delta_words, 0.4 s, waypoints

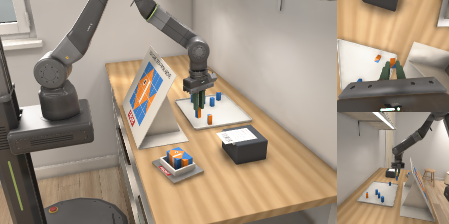R 97 547 1188, 2 100 2, -82 3 -58, 15. Base. Camera 650, -1 43 90, 100 3 0

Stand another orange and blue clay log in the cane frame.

R left 27 up 3 near 165 tipaway 3 cw 2 tipright 5 close 3 B500500500
